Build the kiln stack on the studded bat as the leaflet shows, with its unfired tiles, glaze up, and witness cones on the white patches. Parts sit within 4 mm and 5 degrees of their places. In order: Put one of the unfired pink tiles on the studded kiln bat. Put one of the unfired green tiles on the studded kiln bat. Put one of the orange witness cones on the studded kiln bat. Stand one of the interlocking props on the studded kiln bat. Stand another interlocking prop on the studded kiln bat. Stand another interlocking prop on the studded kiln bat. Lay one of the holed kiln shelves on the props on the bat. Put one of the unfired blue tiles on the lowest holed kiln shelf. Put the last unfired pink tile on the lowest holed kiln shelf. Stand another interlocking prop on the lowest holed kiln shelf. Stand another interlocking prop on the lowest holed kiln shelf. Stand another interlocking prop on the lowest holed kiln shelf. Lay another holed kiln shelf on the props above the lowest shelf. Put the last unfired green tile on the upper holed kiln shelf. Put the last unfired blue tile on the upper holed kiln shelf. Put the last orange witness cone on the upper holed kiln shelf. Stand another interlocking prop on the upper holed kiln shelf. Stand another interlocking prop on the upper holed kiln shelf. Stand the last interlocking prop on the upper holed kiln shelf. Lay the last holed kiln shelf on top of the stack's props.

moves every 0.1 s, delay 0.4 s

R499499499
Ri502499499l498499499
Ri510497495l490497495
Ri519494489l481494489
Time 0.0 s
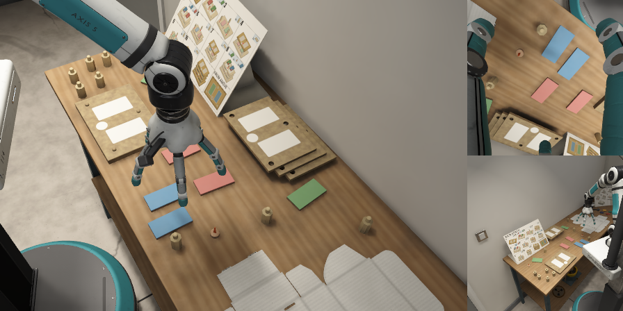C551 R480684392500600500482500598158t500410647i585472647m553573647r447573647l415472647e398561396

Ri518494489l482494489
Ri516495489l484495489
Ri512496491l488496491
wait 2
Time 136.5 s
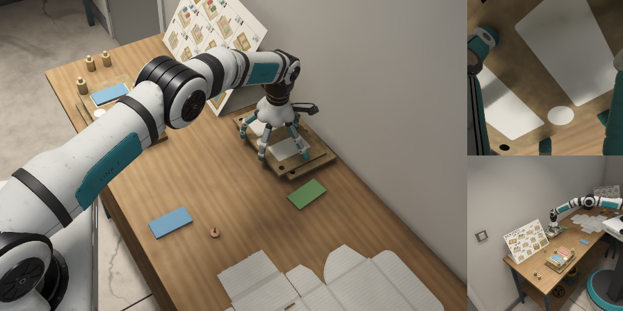C551 R537738461500600500414500448142t500419647i612464631m545563647r454564646l387464629e480632388

R499493498i495502504m485469499r515468499l506502505
R502492498t500541497i496501503l506502504
R508493497m486468499r514467499l506502504
R512495496
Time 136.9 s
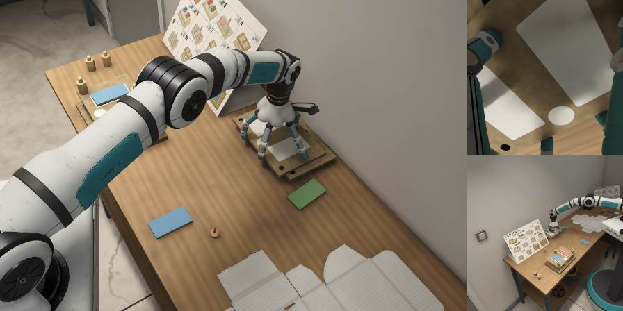C551 R537738461500600500414500448137t500421647i605466636m542563647r458563647l394466635e480631388

R514494495i497501502m487468499r513467499l506502504
R512494495
R507495497m488467499r512466499l506502504
R501501498t500523501i499501501m492483501r509483501l503501502
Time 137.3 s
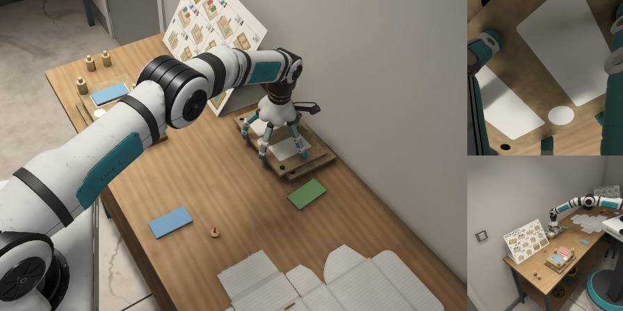C551 R539737461499600500414499448137t500421647i602467638m542563647r458563647l399467639e482633387

R499502499t500502500i499500501m499498500r501498500l500500499
R499501499t500499500i499500500m500501500r500501500
Rm501501500r499501500
Ri501500500l499500500
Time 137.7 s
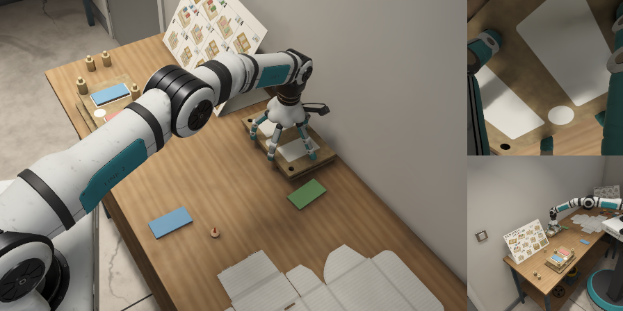C551 R544737459499600500414499448137t500421647i602467638m542562647r458562647l400467639e483636387

Rt500500501i502500499m501500500r499500500l500500501
R499501498t500497500i502500499m503503500r497503500l500500501
R499503498500500501500t500496500i501500499m504503501r496503501
R499504498m502502500r498502500
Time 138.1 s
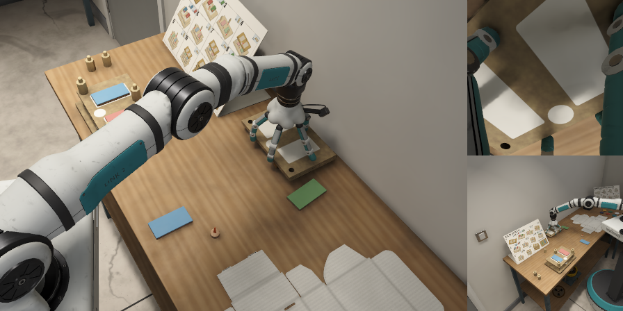C551 R544738460500600500414500448142t500418646i600467640m543565647r457565647l400467638e483636387

Rm500499500r500499500
R499503498t500497499m498498500r502498500l502501501
Rt500497499r501499500l502502501
hold
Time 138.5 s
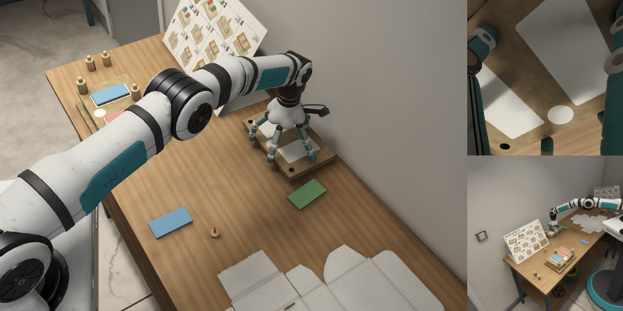C551 R544738460500600500414500448149t500417647i602467638m546568648r454568647l398466638e483638387

Rt500499499i511497491m503500499r497499499l490498491
Rt500501500m501497499r499496499
Rm499494499r502494499
Rm495492500r505492500
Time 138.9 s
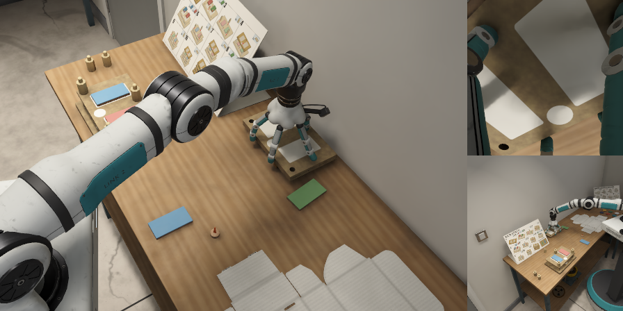C551 R544738460500600500414500448146t500416647i602466639m545566647r455566647l398466638e483638387

Rm494491500r506492500l498499499
Rt500510502m498497501r502496501
Rt500526503i498501502m492488502r509487502l502501502
Rt500541502i495502504m485477501r515477501l506502505
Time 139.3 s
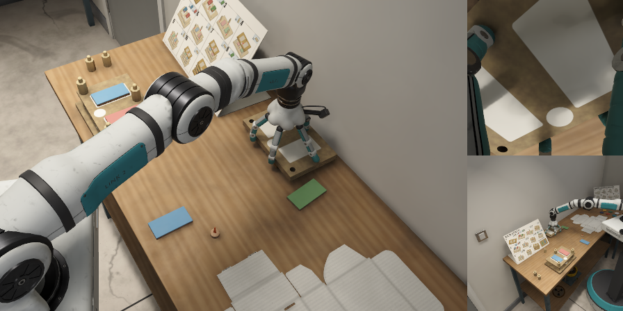C551 R544739460499600500414499448142t500415646i611464631m545562647r455562646l389464630e483639387

Rt500543500i492502507m482471499r518470499l506502505
Rt500544498i494502505m482468497r518468497l506502505
Rt500544498i494502505l506502505
Ri492502506r517468497l506502505
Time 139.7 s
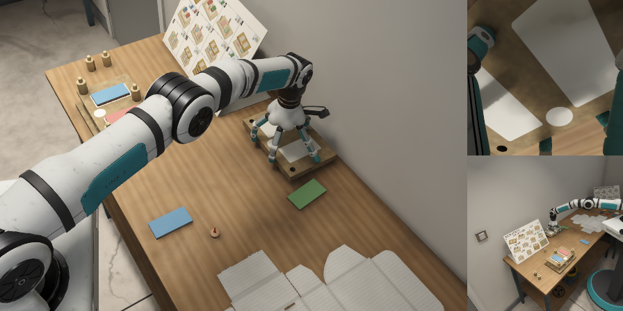C551 R544739460499600500414499448137t500417646i612464630m542561647r458561647l388464630e483639387

Rm485468498r516467498l506502505
hold
R498497499m486467498r515467498
R499495499
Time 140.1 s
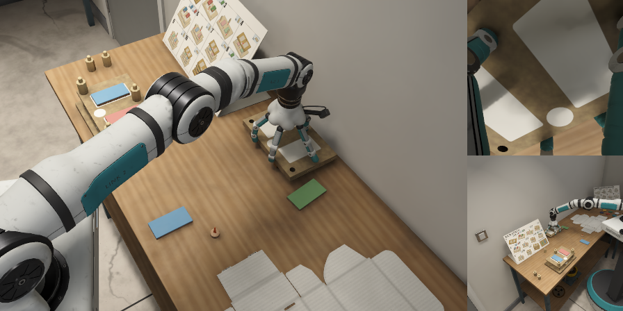C551 R544739460499600499414499448135t500418646i607465635m540560647r460560647l393465634e483639387

R499491499i494502505m487466497r514466497l506502505
R499486498
R498478498m488466497r513466497
R497473497m489466497l507502505
R494467496
R489466493r512465497
